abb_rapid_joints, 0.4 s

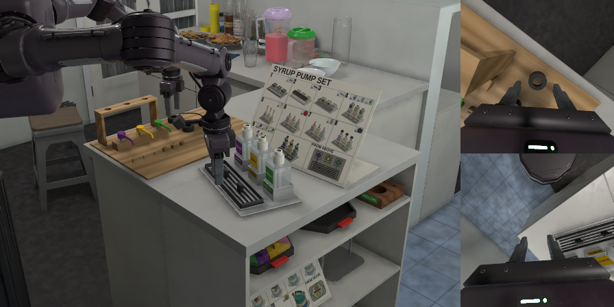R joints 101 33 -118 96 -67 6 155, 490 -156 159, 0 0 -100, 4 100 0, 40. L joints 82 61 -122 50 -56 20 56, 463 592 58, -1 0 -100, 51 86 -1, 66. Torso joints 814. Base. Camera 280 -1323 783, 18 88 -43, 98 -21 -1
T_ROB_R: MoveAbsJ [100.5,32.6,-118.0,96.4,-66.8,6.1,155.2], vmax, fine, tool0;
T_ROB_R: g_MoveTo 40.4;
T_ROB_L: MoveAbsJ [81.9,60.6,-121.6,50.0,-56.4,20.4,56.1], vmax, fine, tool0;
T_ROB_L: g_MoveTo 66.3;
Set_torso [814.0];
Set_base [0.0,0.0,0.0];

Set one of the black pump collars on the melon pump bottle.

T_ROB_R: MoveAbsJ [100.6,32.7,-118.0,96.5,-66.8,6.0,155.2], vmax, fine, tool0;
T_ROB_L: MoveAbsJ [75.7,57.3,-120.6,45.1,-52.0,22.3,57.2], vmax, fine, tool0;
Set_base [0.1,0.1,0.0];
